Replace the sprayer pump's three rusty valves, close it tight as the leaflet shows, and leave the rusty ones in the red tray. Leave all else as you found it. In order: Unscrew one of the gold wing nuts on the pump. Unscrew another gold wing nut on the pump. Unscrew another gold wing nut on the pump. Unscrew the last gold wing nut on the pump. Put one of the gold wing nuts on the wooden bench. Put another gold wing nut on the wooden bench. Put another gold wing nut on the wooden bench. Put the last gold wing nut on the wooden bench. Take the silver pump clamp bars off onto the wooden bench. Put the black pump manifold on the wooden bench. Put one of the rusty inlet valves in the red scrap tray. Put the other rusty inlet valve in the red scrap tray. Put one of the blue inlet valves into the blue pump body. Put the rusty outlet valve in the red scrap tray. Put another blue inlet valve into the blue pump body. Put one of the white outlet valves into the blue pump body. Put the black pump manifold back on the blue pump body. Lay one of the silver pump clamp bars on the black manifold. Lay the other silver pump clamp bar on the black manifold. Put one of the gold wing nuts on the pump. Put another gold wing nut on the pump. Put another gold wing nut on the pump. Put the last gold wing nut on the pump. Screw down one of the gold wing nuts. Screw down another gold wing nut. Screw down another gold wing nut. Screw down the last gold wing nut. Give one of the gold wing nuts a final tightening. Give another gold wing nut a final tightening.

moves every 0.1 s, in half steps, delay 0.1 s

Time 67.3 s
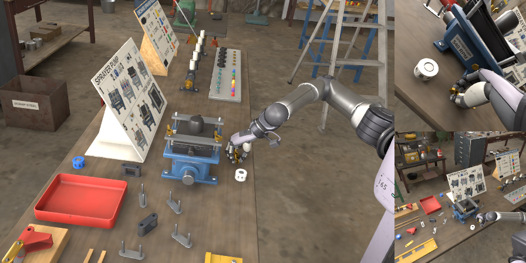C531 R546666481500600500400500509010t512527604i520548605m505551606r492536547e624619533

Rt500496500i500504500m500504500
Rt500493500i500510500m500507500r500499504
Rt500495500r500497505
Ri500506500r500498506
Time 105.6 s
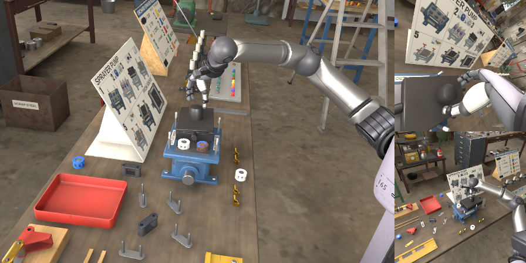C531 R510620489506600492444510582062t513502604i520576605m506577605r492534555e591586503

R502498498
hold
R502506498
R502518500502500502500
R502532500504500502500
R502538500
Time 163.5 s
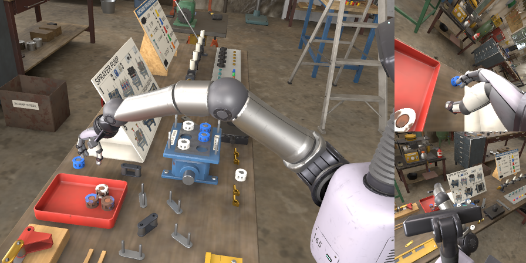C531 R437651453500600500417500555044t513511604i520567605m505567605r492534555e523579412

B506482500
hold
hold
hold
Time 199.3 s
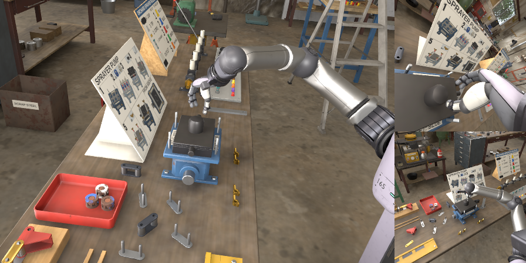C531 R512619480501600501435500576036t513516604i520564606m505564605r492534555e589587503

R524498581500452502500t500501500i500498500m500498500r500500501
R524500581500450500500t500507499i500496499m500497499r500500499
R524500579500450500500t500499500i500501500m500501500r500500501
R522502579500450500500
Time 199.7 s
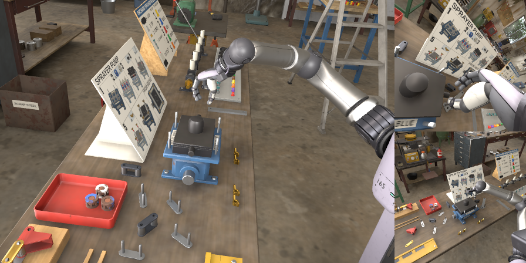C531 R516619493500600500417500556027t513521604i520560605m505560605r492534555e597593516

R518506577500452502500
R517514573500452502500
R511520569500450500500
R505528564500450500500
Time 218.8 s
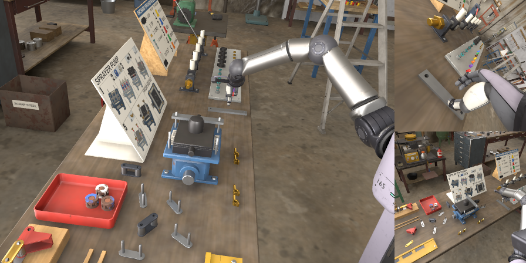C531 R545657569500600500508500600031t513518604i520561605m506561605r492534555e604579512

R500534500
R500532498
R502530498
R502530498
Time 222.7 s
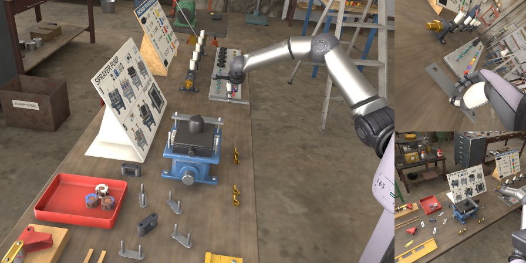C531 R545652569500600500507500600019t512523604i519555605m505555605r492536547e605577511

R486418451e498458452
R481424435e494458446
R478428421
R474434409
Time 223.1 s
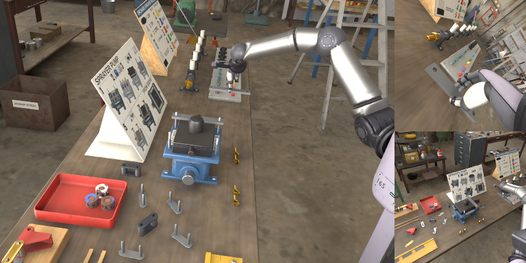C531 R543639563500600500507500600019t512523604i519555605m505555605r492537547e606570505

R472436403
R471438401
R471440399
R471442399e496478454
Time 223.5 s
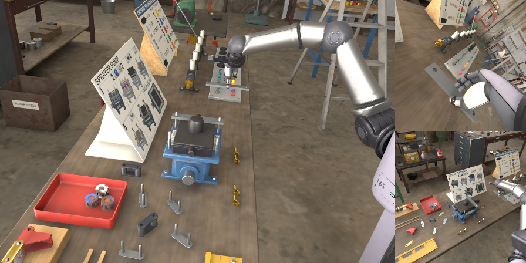C531 R539630549500600500507500600019t512523604i519555605m505555605r492537547e605565496

R471446397
R471452397
R469460396
R469468394
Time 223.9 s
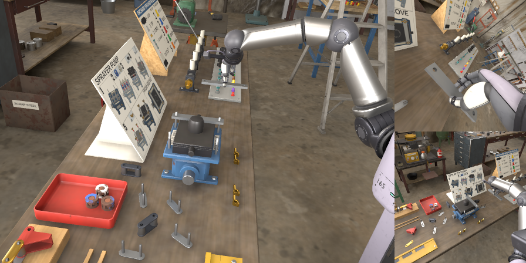C531 R534621533500600500507500600019t512523604i519555605m505555605r492537547e604561488

R467478392
R467486392
R467492392e476506453
R467496392e476510455
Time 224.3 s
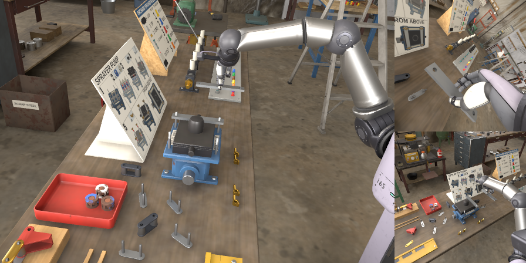C531 R528618517500600500507500600019t512523604i519555605m505555605r492537547e601560479

R467498390
R467496390
R467498390
R467496390
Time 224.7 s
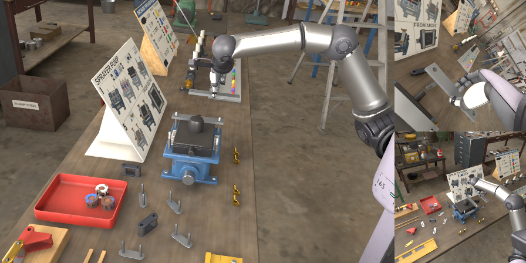C531 R523618501500600500507500600019t512523604i519555605m505555605r492537547e597562471

R467496390
R467496390
R467498390
R467498390
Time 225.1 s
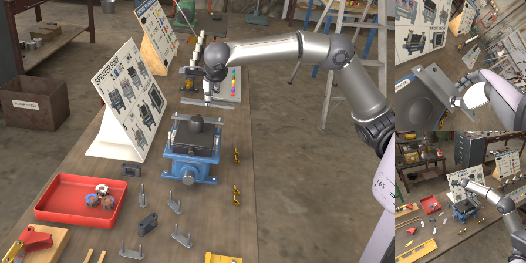C531 R517617484500600500507500600019t512523604i519555605m505555605r492537547e592566462

R467498390
R469498394
R474508409
R483522431
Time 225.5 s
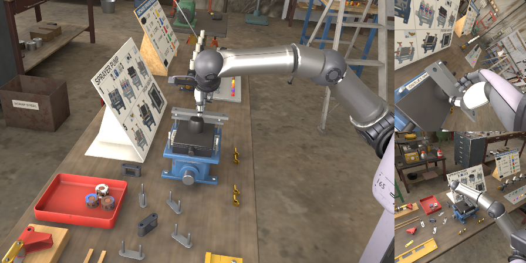C531 R512617467500600500507500600019t512523604i519555605m505555605r492537547e586574454

R490536457
R497544478
R500538492
R502526498
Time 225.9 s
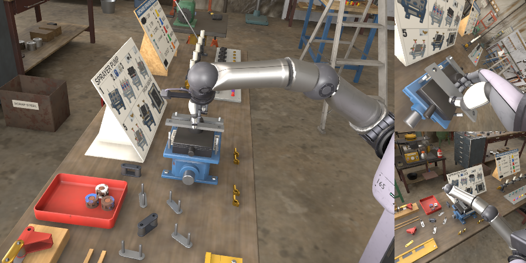C531 R509622458500600500507500600019t512523604i519555605m505555605r492537547e583581449

R504512498
R504504498
hold
hold
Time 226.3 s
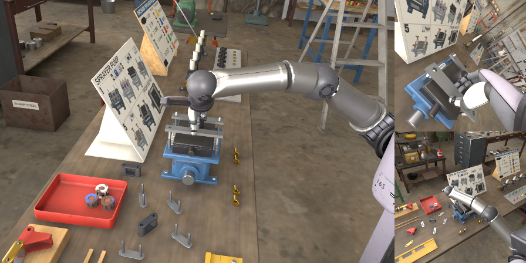C531 R509626458500600500507500600019t512523604i519555605m505555605r492537547e583581449

hold
R502498500502500500500
R502502498504502500500
R502504498
R502506498504504500500
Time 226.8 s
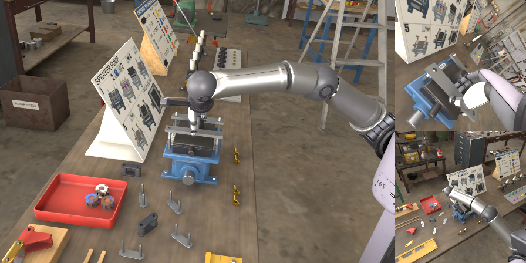C531 R509627458500600501507499600019t512523604i519555605m505555605r492537547e582581449

R504506498
R504508498
R504508498
R504506498
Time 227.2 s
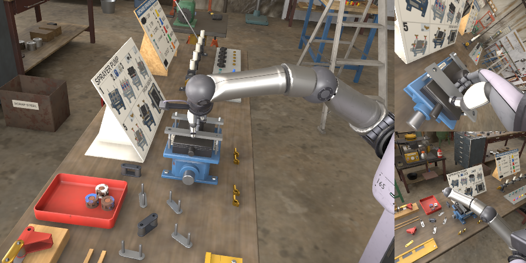C531 R509628458500600502509498600019t512523604i519555605m505555605r492537547e582582448

hold
hold
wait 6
R504502500
R504506500e498500508
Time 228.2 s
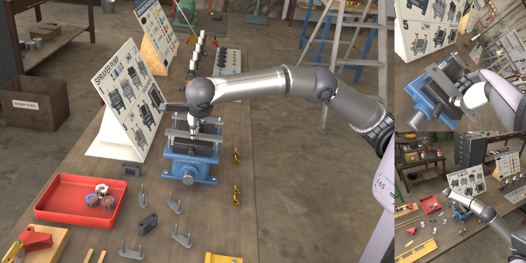C531 R509629458500600502509498600019t512523604i519555605m505555605r492537547e582582448

R504510500
R504512498t501512497i500494498m500493497
R504510498t500504499i500498499m500498499
Rt500499500i500501500m500501500
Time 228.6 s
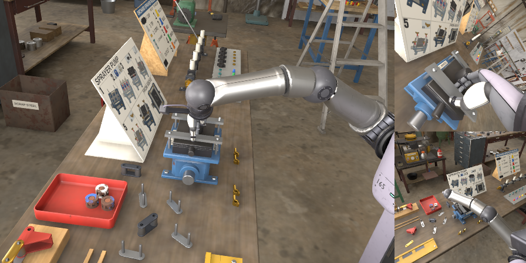C531 R509631458500600502509498600019t512523604i519555605m505555605r492537547e582582449

R502504500t500498500i500502500m500503500
Rt500497500i500503500m500503500
Ri500502500
Rm500504500
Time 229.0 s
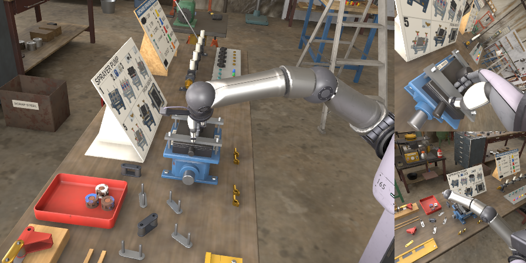C531 R509632458500600503509497600023t512521604i520557605m505556605r492537547e582582449

hold
Rm500504501
Rm500505501
hold
R502496504
R502474504m500505501
R502448504t501505500i500497500m500499501r500497509
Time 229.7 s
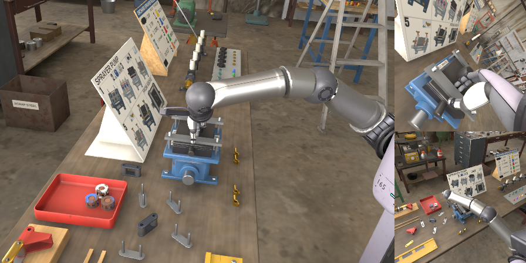C531 R509632458500600503509497600026t512519604i520558605m505557605r492537547e582583449

R504430508498496500500t501504499i500499500m500499500
R505428514498490500500t501509498i500497499m500494498r500498506
R509446532500478500500t501514496i499494499m500492497r500501499
R512466553500466500500t500500501i500498501m500498500r500500501
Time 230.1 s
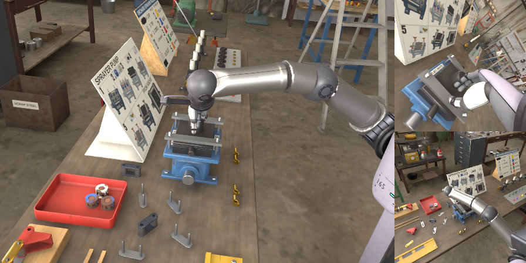C531 R509624459500600502507498600020t513524604i520556605m505556605r492534555e582581450

R515484569500456498500t500499500i500500501m500500501r500500501
R519492575498452498500t499493502i501503500m500503501
R518496577498450500500i501501500r500500501
R518498577498450500500t500497501
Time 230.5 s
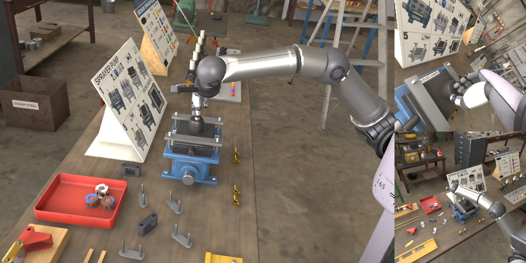C531 R511620468500600502487498599015t513527603i519554605m505554605r492534555e589570455

R519500575500450500500e551452572
R519500575500450500500
R519500575500450500500
R516498577498450500500
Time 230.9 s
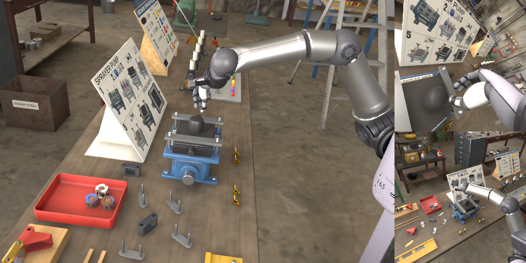C531 R513620481500600501461499592018t513524604i520555605m505555605r492534556e597562466

R516498577498450500500
R516498577500450500500
R516498577500450500500
R516498577500450500500
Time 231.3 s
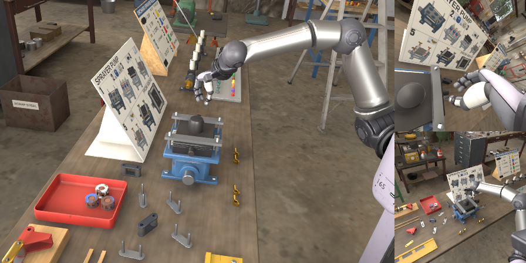C531 R515620493500600500438500578019t513524604i520555605m505555605r492534556e604559479

R516500577498450500500
R516502577498450500500
R517510575500450498500
R515522571500452498500e525520559
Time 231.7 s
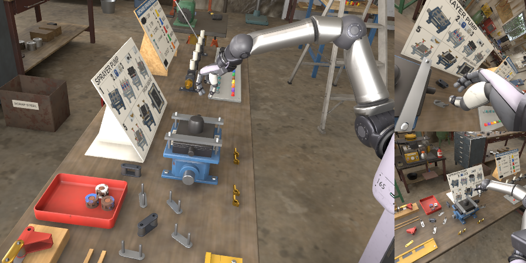C531 R518620505500600500419501559019t513524604i520555605m505555605r492534556e611560494

R513538567500456500500e514514537
R511554563500462502500e507516528
R511572559500466502500e502530540
R511590557502468500500e498544554
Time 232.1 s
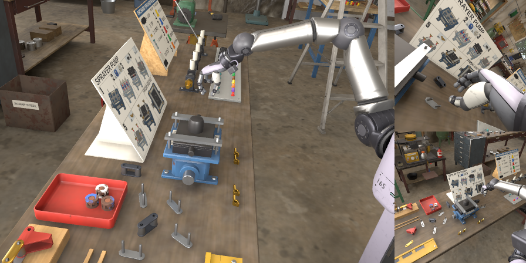C531 R520625516501600499407501537019t513524604i520555605m505555605r492534556e614563502

R510602551502470500500
R508606542500472500500
R507606528500480500500
R505600516
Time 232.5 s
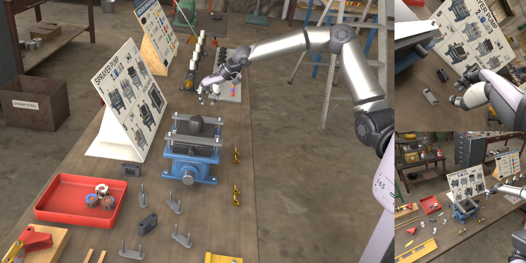C531 R521640525501600500402501521019t513524604i520555605m505555605r492534556e614571511

R504574506
R502546500
hold
R502508498
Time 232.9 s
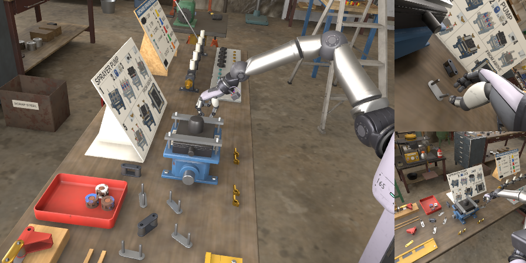C531 R522653527501600500401501516019t513524604i520555605m505555605r492534556e611576515

hold
hold
hold
hold
hold
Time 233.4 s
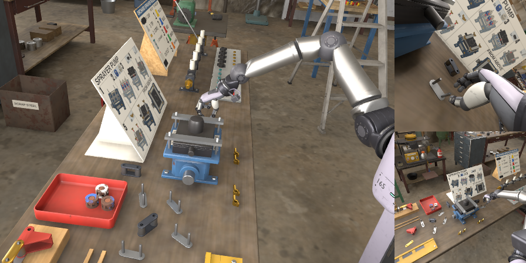C531 R522654527501600500401501516019t513524604i520555605m505555605r492534556e611577515

R500498498
R498498498
hold
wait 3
R502518498
